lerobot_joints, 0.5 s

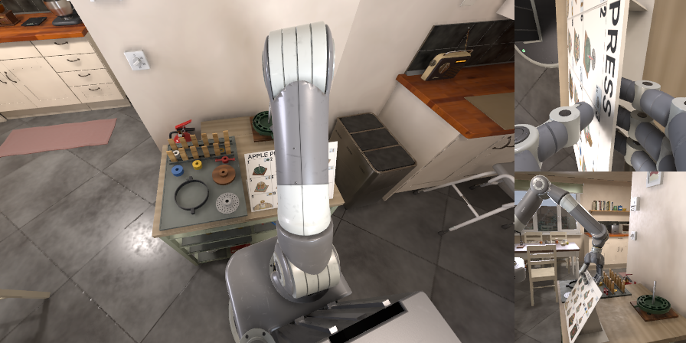R joints 5 31 -23 104 -10 69 -42, 493 -210 244, -20 3 -98, 97 -16 -20, 14, tips 0 -19 175, 30 18 178, 0 18 178, -30 18 178. Torso joints 828. Base. Camera 8 132 907, 55 -20 -81, -34 -94 0
{"j1.pos": 5.4, "j2.pos": 30.6, "j3.pos": -23.5, "j4.pos": 104.3, "j5.pos": -9.7, "j6.pos": 69.1, "j7.pos": -42.1, "grip.pos": 9, "thumb_x.pos": 0.0, "thumb_y.pos": -19.0, "thumb_z.pos": 175.1, "index_x.pos": 30.3, "index_y.pos": 18.1, "index_z.pos": 177.8, "middle_x.pos": 0.0, "middle_y.pos": 18.1, "middle_z.pos": 177.8, "ring_x.pos": -30.3, "ring_y.pos": 18.1, "ring_z.pos": 177.9, "t1.pos": 828.1, "forward.pos": 0.0, "left.pos": 0.0, "turn_left.pos": 0.0}

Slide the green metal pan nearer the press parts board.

{"j1.pos": 5.4, "j2.pos": 30.2, "j3.pos": -23.5, "j4.pos": 103.5, "j5.pos": -10.4, "j6.pos": 70.5, "j7.pos": -42.4, "grip.pos": 16, "thumb_x.pos": 0.0, "thumb_y.pos": -25.2, "thumb_z.pos": 176.2, "index_x.pos": 30.3, "index_y.pos": 22.9, "index_z.pos": 177.9, "middle_x.pos": 0.0, "middle_y.pos": 22.9, "middle_z.pos": 177.9, "ring_x.pos": -30.3, "ring_y.pos": 22.8, "ring_z.pos": 178.0, "t1.pos": 828.1, "forward.pos": 0.0, "left.pos": 0.0, "turn_left.pos": 0.0}
